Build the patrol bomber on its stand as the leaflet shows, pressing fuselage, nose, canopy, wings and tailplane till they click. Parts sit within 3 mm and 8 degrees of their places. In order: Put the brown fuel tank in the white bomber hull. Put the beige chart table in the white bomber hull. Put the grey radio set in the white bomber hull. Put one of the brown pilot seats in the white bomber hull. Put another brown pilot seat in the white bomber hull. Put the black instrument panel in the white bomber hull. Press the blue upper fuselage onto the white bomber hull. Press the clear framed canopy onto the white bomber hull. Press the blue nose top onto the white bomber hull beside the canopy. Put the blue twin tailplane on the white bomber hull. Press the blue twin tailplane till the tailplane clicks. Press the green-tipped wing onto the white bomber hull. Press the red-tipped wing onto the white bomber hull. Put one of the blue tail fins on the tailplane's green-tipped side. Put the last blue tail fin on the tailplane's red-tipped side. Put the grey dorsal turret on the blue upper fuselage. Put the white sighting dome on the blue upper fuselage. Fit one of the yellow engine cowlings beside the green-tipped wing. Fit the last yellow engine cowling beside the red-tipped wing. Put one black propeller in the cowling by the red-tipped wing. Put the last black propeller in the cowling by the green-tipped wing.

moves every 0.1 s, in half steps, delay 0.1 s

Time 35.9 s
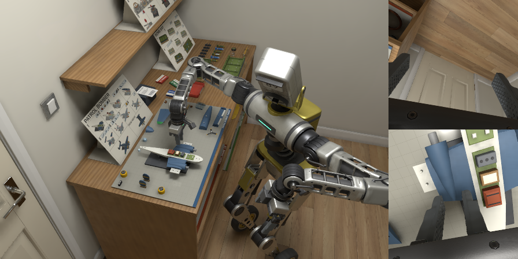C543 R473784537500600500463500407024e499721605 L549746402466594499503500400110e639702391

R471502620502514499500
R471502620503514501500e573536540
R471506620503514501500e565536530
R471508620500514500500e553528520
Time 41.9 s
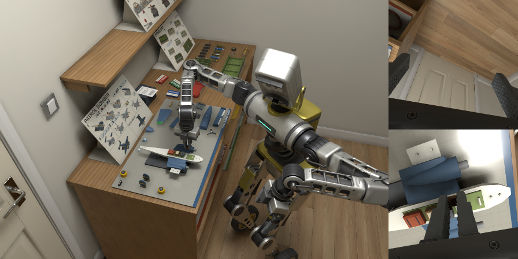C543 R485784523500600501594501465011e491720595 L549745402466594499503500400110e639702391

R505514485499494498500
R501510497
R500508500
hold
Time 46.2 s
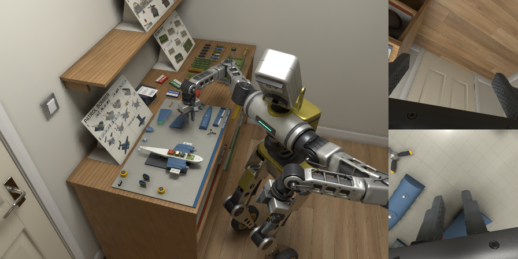C543 R487786576500600500415500448024e541736623 L549745402466594499503500400110e639702391

R500512590502602499500e556516500
R500512590502602499500e544516496
R502514587502602499500e539514496
R502516589503602501500e530510495
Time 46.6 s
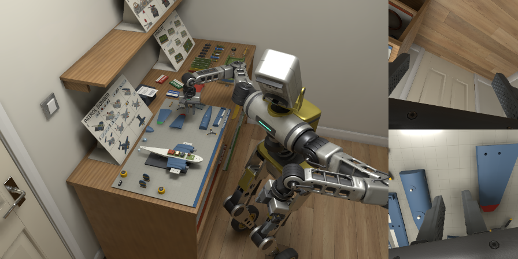C543 R487788596500600499403501522024e554740623 L549745402466594499503500400110e639702391

R500518590501602502500e527496498
R500520588500604500500e520488501
R502520587502602499500e511494500
R503520585502598499500e506508498
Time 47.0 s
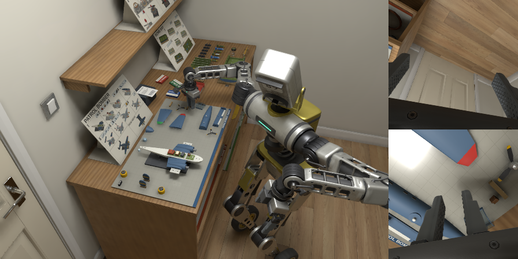C543 R487792615500600499447501584024e559740622 L549746402466594499503500400110e639702391

R502520578501590502500e503514497
R500516560501570502500e499508498
R499510541502546499500e496504500
R499504520502524499500e496504500
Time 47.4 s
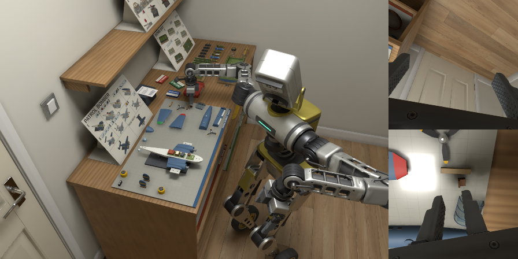C543 R488796631500600499509501600024e560742622 L549745402466594499503500400110e639702391

hold
hold
R500500500
R500502500
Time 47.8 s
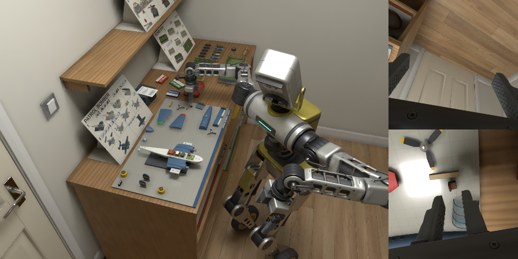C543 R488797634500600500520500598024e559742622 L549745402466594499503500400110e639702391

R500514500
R500528500
R500538500
R500540500
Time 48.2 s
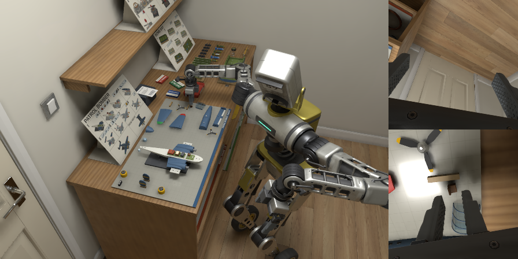C543 R488801634500600500520500598024e559743622 L549746402466594499503500400110e639702391

R501534497e499514496
R499526498
R500514500
hold
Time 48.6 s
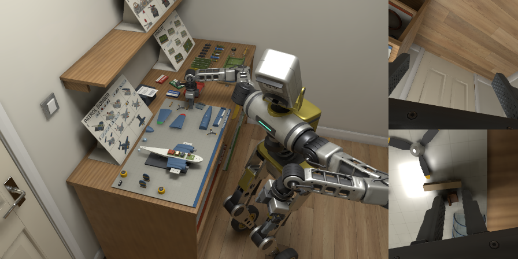C543 R488808634500600500520500598024e559745621 L549745402466594499503500400110e639702391

hold
R500500500500500500476
hold
hold
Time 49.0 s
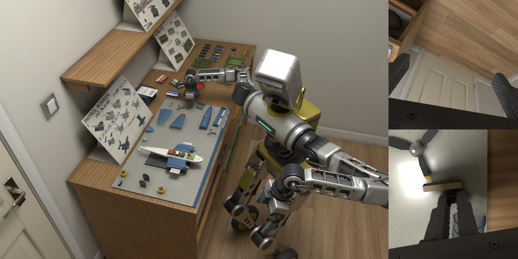C543 R488808634500600500520500598011e559745621 L549746402466594499503500400110e639702391

hold
R500498500
R500490500
R500478496500496500500
R500466478500476500500
R498460456500450500500e505488502
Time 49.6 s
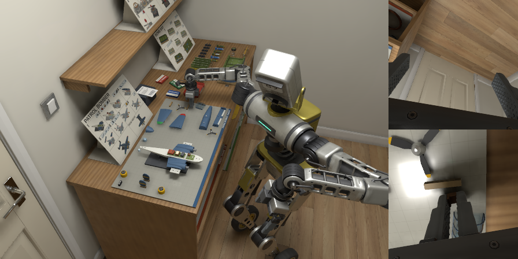C543 R488806633500600500518500598011e559744621 L549745402466594499503500400110e639702391

R499466430500424500500e505488502
R497476413500406500500e497486503
R496482407499398498500e491484505
R496482407499396498500e481484505
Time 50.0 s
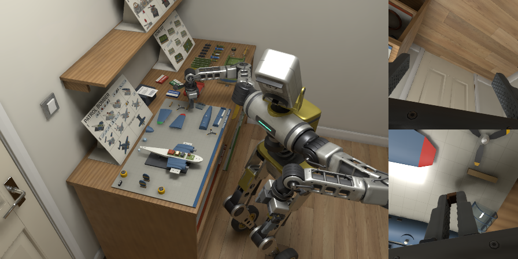C543 R488799622500600501476499597011e560741622 L549746402466594499503500400110e639702391

R498482406497396499500e479482506
R497480405497398499500e470486505
R498482406500398500500e463490504
R496482407500396500500e455484505
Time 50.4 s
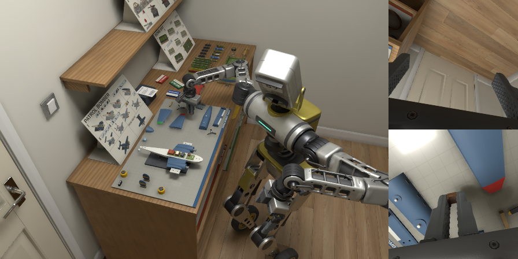C543 R487794599500600500410500543011e555737623 L549745402466594499503500400110e639702391

R496482407499396498500e443484503
R496482405497398499500e435484499
R498482406498398501500e428488491
R498484406500396500500e420488488
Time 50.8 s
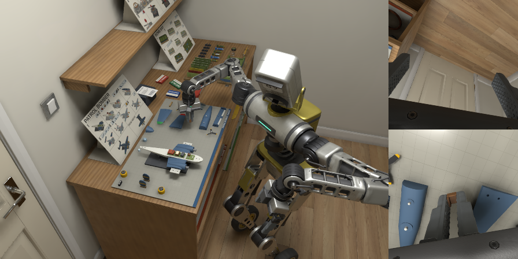C543 R486791579500600500406500467011e543734624 L549746402466594499503500400110e639702391

R498486406500396500500
R496488407499398498500
R496488407499398498500
R497488405498396501500
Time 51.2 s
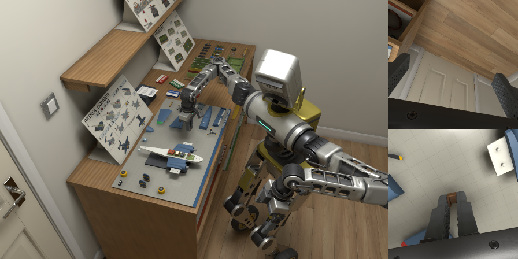C543 R486787558500600501456501410011e524730620 L549745402466594499503500400110e639702391

R498488406498396501500
R496488407500398500500
R496490407500398500500
R496490407500398500500e422470421
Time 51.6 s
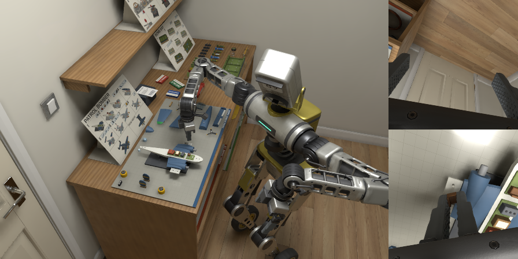C543 R485785538500600501533501405011e503724608 L549745402466594499503500400110e639702391

R498492411500402500500
R496496418498410501500
R500510438497432499500
R498520462499458498500
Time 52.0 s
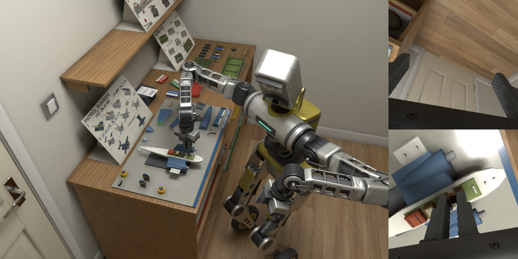C543 R484783519500600501587501452011e487719590 L549746402466594499503500400110e639702391

R498518484500480500500
R500512496
R500508500
hold
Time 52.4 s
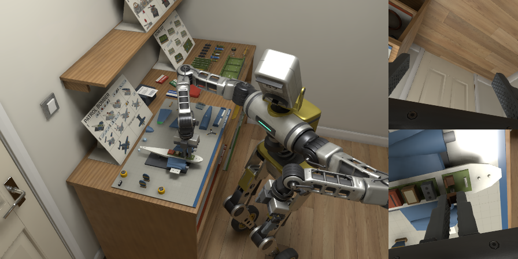C543 R484787513500600500595500470011e484720585 L549746402466594499503500400110e639702391

R500502500
hold
hold
R501506502
R501510504
